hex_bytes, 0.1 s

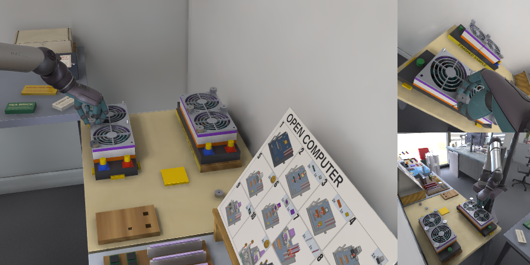R -309 750 1223, -1 100 0, 98 1 22, 14, tips 12 32 123, 25 60 124, 7 63 124, -9 40 60, -21 39 54. Base. Camera 848, 1 54 84, 100 -2 0

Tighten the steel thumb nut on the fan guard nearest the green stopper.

8007F680580A803943FF08008008008008008008008008007F48097EF7FC8097F2800800800
